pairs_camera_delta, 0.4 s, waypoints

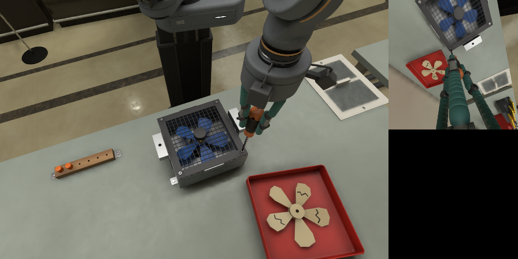R 137 -17 510, 3 51 86, -51 -74 45, 31. Base. Camera 687, -4 -50 -86

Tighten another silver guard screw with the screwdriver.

position x=+1 y=+1 z=+2 rotation rx=+1.2 ry=+11.3 rz=+18.9 grip=-9
